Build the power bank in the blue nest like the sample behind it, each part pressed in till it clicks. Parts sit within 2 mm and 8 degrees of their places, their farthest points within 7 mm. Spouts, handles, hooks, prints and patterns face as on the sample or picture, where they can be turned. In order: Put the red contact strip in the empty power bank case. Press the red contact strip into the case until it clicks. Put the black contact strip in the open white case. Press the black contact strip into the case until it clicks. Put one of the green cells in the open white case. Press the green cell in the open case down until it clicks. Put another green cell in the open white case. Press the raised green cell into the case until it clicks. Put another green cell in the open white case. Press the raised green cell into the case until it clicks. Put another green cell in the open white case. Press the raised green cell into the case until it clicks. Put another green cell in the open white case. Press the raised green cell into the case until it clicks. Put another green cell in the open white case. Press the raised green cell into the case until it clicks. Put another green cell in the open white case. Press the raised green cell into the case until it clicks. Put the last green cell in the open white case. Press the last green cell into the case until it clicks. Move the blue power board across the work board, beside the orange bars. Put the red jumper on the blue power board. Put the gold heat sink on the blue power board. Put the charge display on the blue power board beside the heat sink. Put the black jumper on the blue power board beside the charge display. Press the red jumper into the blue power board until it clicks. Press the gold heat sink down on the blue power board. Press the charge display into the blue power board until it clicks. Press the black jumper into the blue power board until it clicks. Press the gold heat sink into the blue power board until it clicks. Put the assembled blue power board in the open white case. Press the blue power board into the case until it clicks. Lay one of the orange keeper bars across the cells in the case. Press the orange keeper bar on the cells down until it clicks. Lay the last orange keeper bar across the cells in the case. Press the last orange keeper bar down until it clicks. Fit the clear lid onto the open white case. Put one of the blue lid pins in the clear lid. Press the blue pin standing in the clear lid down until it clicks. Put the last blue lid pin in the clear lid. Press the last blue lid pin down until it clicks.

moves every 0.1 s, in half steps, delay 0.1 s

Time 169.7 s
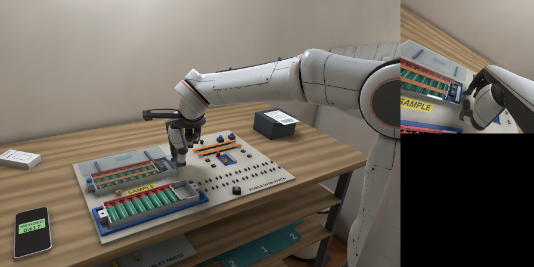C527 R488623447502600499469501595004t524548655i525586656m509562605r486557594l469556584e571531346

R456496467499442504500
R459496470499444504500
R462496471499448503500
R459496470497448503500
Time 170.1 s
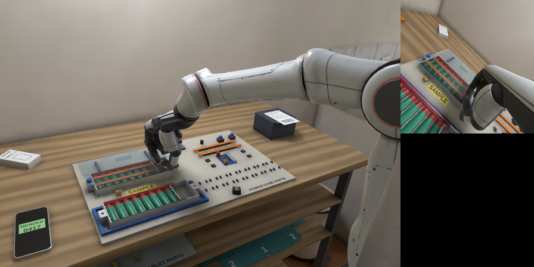C527 R478623440502600500432501573004t524548655i525586656m509562605r486557594l469556584e572531346

R459498468497446503500
R458498471497446503500
R454498468497440503500
R451500465497434503500
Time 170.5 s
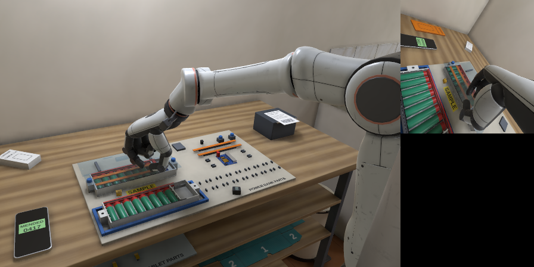C527 R469623434502600500408501539004t524548655i525586656m509562605r486557594l469556584e568532350

R447502460497430503500
R445502460497430503500
R448504463497436503500
R459506470496446501500
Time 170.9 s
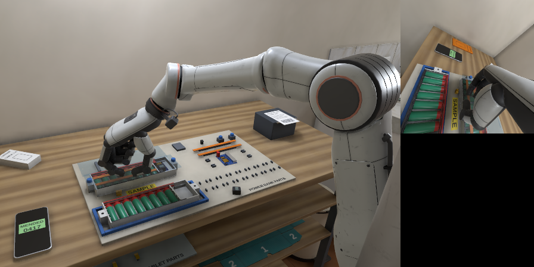C527 R457623425501600501401501487004t524548655i525586656m509562605r486557594l469556584e559535359

R473510478496462501500
R485510488496478501500
R495506493
hold
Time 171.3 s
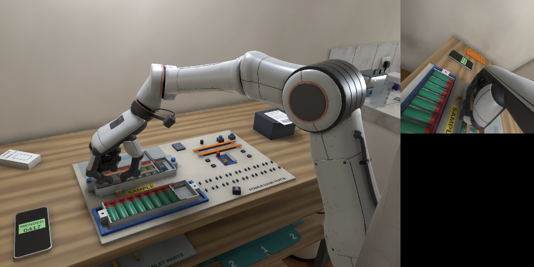C527 R451625421501600500407500463004t524548655i525586656m509562605r486557594l469556584e551540366

R501498497
hold
hold
R504504494501498502500
R507510489501496502500
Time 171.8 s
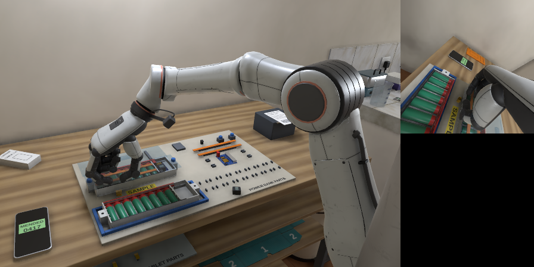C527 R451626421500600499407500463004t524548655i525586656m509562605r486557594l469556584e551540366

R508512487500494500500
R508514487500494500500
R505516490
R502514495
